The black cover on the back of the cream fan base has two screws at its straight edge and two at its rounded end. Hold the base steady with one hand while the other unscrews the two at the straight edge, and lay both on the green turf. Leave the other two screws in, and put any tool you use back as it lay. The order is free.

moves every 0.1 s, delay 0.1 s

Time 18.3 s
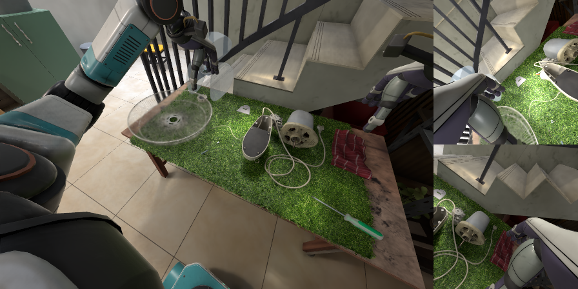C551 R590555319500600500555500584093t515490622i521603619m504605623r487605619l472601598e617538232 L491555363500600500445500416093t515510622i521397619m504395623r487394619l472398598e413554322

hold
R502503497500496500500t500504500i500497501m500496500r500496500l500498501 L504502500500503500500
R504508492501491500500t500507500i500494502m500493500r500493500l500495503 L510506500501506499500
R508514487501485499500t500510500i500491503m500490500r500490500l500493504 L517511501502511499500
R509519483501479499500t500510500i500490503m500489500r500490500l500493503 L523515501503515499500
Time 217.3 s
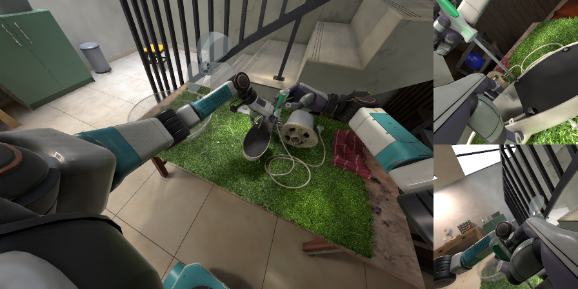C551 R551569351405524479473476593010t515533621i520560622m504556621r487556619l473556607e590559260 L552613371523597508411518542071t515493622i521404621m504411623r487413619l472412605e465574324

R502501496502522503500
R502501496502523503500
R502501495502522503500
R501501495502520504500
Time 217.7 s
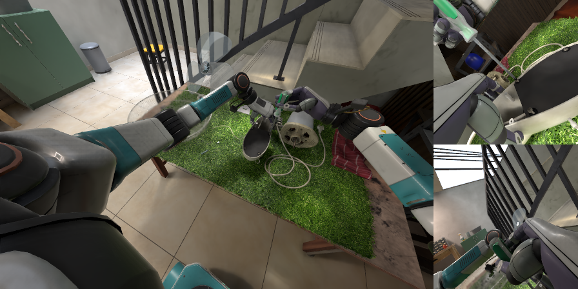C551 R551569352403520510504473596010t515533621i520560622m504556621r487556619l473556607e599568243 L552613371523597508411518542071t515493622i521404621m504411623r487413619l472412605e465575324

R501501495502519503500
R501501496501519503500 Lt501486499
R500501496501518503500
R500500496502518503500
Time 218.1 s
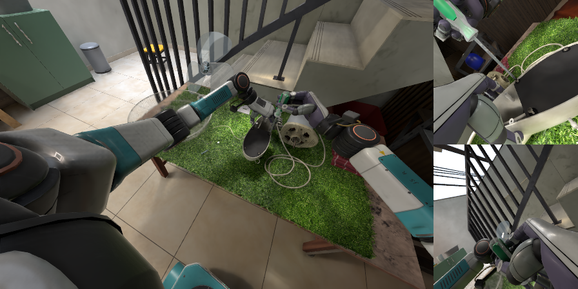C551 R552569352409515538533472590010t515533621i520560622m504556621r487556619l473556607e602574232 L552613371523597508411518542071t515493622i521404621m504411623r487413619l472412605e465575324

R500500496502519503500
R499500496502521503500e501503492
R498500497502523503500e499504497
R499500497502524503500
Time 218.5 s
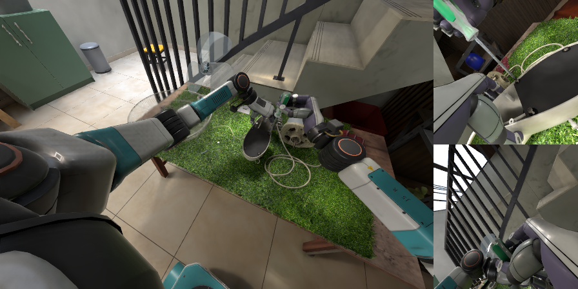C551 R552569351426509566562472573010t514533621i520560622m504556621r487556619l473556607e602577227 L552613371523597508411518542071t515493622i521404621m504411623r487413619l472412605e464575324

R499500497502525504500
R499501497502527504500e474523508
R498501497502528504500
R498501497502529504500e460526517
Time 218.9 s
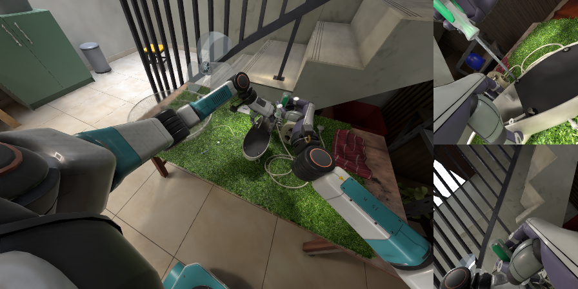C551 R553569351456503590586475543010t514533621i520560622m504556621r487556619l473556607e592586230 L552613371523597508411518542071t515493622i521404621m504411623r487413619l472412605e464575324

R498500498502530505500t500528487i501487496m501489494
R498500499502530505500e451520524
R497500499502529504500
R497500499502528504500t500528487i499489497
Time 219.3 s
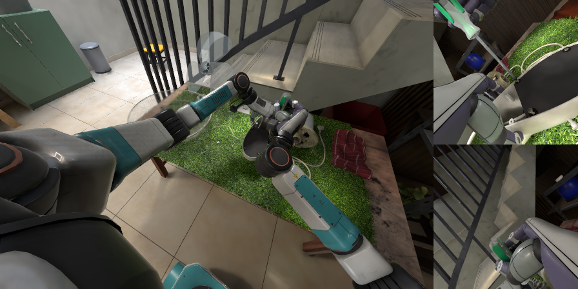C551 R553569350493499600598480507010t514533621i522560622m503556621r487557619l473556607e577593237 L552613371524597508411518542071t515493622i521404621m504411623r487413619l472412605e464575324

R497501499502525504500e458501526
R498501499501521503500e473493525
R499501500501516502500e485489522
R499501500500509501500
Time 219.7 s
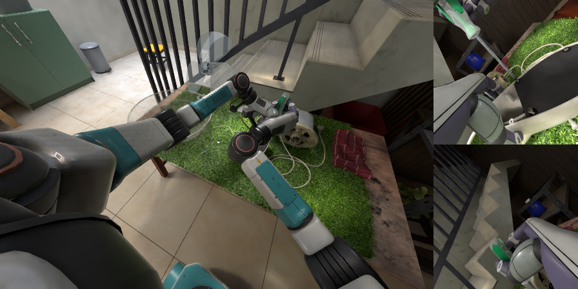C551 R554569350532496595594486468010t515533621i521560622m503556621r487557619l473556607e558593250 L552613371524597508411518542071t515493622i521404621m504411623r487413619l472412605e464575324

hold
hold
hold
R501503500e504498501
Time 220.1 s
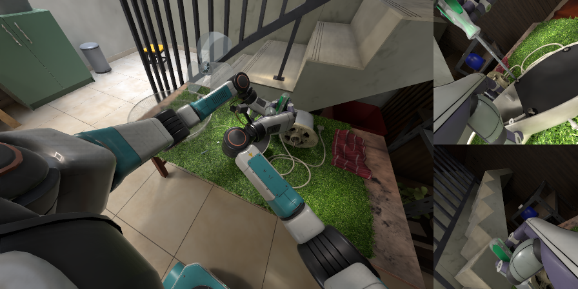C551 R554569350537496593592487463010t515533621i521560622m503556621r487557619l473556607e557592251 L552613371524597508411518542071t515493622i521404621m504411623r487413619l472412605e464575324

R501505501500498500500e508497500
R502505501499491499500e518500492
R503504501497483497500e530502482
R504503501496475496500e543500474
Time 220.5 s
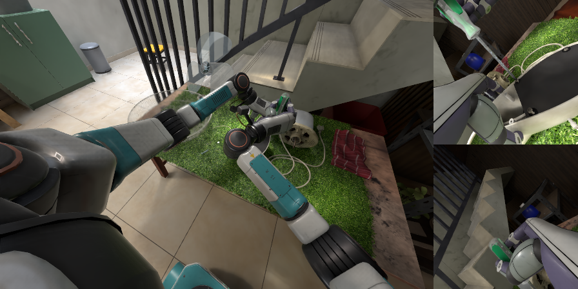C551 R554569350532495595594486468010t515533621i521560622m503556621r487556619l473556607e561592250 L552613371524597508411518542071t515493622i521404621m504411623r487413619l472412605e465575324

R504503501496469496500
R504504501497466495500e547497462
R503504502497465495500e538499460
R502504502496465494500e533496463
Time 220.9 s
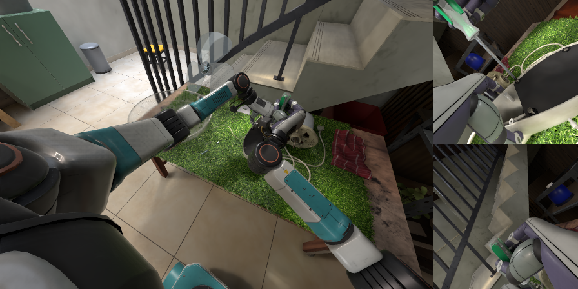C551 R554569351485499599597478514010t515533621i521560622m503555621r487556619l473556607e583591234 L552613371523597508411518542071t515493622i521404621m504411623r487413619l472412605e465575324

R502503501496465494500
R502503501497466495500
R502503502497467495500
R501503502497469495500
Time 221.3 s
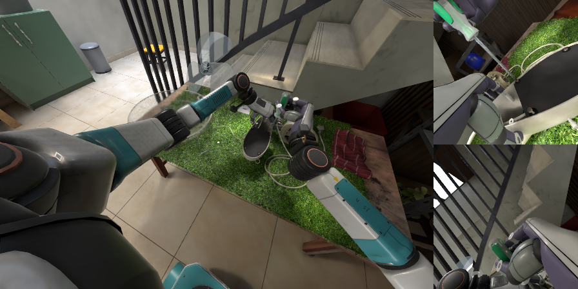C551 R553569352440505580576473559010t515533621i521560622m503555621r487556619l473556607e597582227 L552613371523597508411518542071t515493622i521404621m504411623r487413619l472412605e465575324

R501503501497471495500
R501504501497474495500
R502504501497476496500t500528486i499487496
R501504501497476496500e500491516
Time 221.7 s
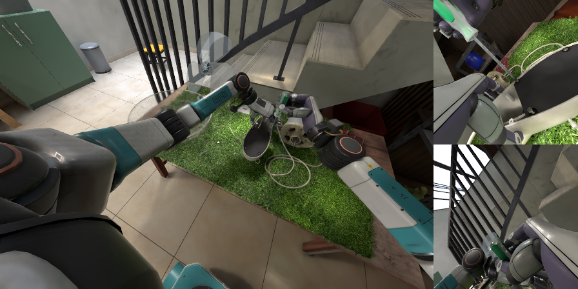C551 R552569352414512550545471584010t516533621i521560622m503555620r487556619l473556607e602575230 L552613371523597508411518542071t515493622i521404621m504411623r487413619l472412605e465575324

R500504501497476496500e497491521
R500505501498476496500e494487526
R500505501498475496500e491483532
R499505501497473495500
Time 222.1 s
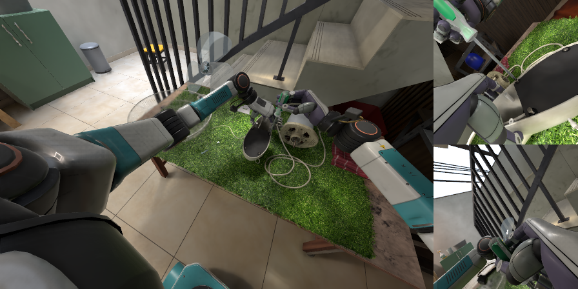C551 R551569352403518518513472595010t516533621i521560622m503555620r487556619l473556607e599570242 L552613371523597509411518542071t515493622i521404621m503411623r487413619l472412605e465575324

R499505501497472494500
R499505501498475495500
R499504499498480496500
R500502498498488497500t498528487
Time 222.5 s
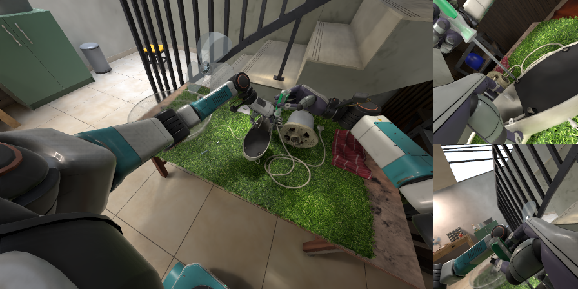C551 R551569352404523485479475594010t516533621i521560622m503555620r487555619l473556607e592561257 L552613371523597509411518542071t515493622i521404621m503411623r487413619l472412605e465575324

R501500497499496499500
R502500497501505500500
R502501497501513501500
R502501496501518503500
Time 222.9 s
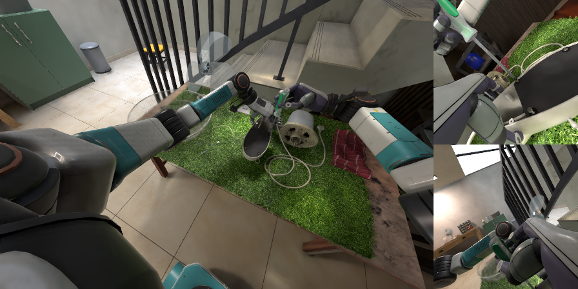C551 R551569351405524479473476593010t515533621i521560622m503555620r487556619l473556607e590558260 L552613371523597508411518542071t515493622i521404621m504411623r487413619l472412605e464575324

R502501496502522503500
R502501496502523503500
R502501495502522504500
R501501495502520503500
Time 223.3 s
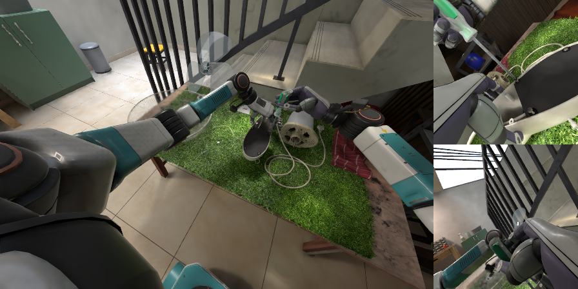C551 R551569352403520509504473596010t515533621i521560622m503555620r487556619l473556607e599567243 L552613371523597508411518542071t515493622i521404621m504411623r487413619l472412605e464575324

R501501496502519503500
R501501496502519503500
R500501496501519503500
R500500496501518503500
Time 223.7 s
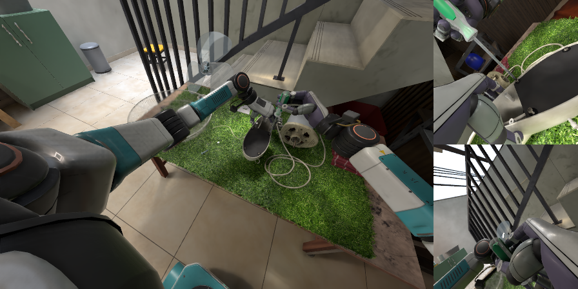C551 R552569352409515538533472590010t515533621i521560622m503555620r487556619l473556607e602573232 L552613371523597508411518542071t515493622i521404621m504411623r487413619l472412605e465575324

R500500496501519503500
R499500496502521503500
R498500496502522503500e494510495
R499500497502524503500e490512500
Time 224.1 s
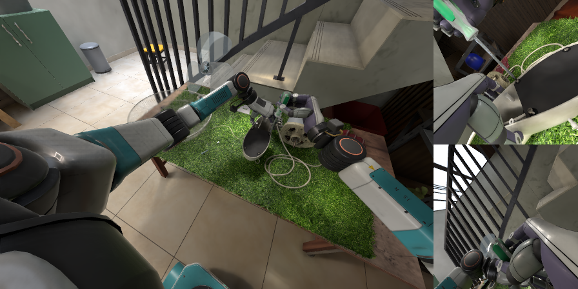C551 R552568351426509566562472573010t515533621i521560622m503555620r487556619l473556607e601578226 L552613371523597508411518542071t515493622i521404621m504411623r487413619l472412605e464575324

R499500497502526504500
R498501497502527504500m502490495e473524508
R498501497502528504500
R498500497502529504500e459526516
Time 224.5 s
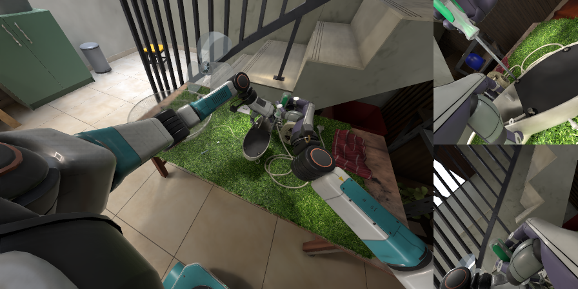C551 R553569351456503590586475543010t515533621i521560622m505556621r487556619l473556607e590588229 L552613371523597508411518542071t515493622i521404621m504411623r487413619l472412605e464575324

R498500498502529504500i500488497m500492497
R498500499502529505500e451519523
R498500499502530505500
R497500499502528504500
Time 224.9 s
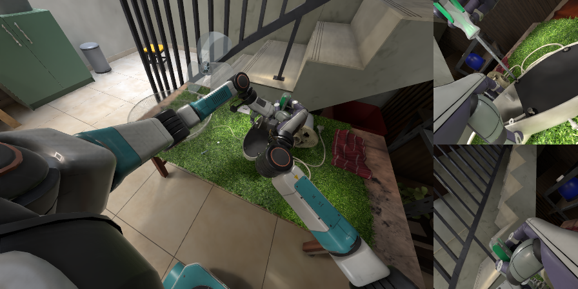C551 R553569350498499600598481502010t515533621i521560622m505556621r487556619l473556607e569596239 L552613371524597508411518542071t515493622i521404621m504411623r487413619l472412605e464575324

R497501499502525503500e459500526
R498501499502521503500e473492525
R499501500501516502500e485489522
R499501500500509501500
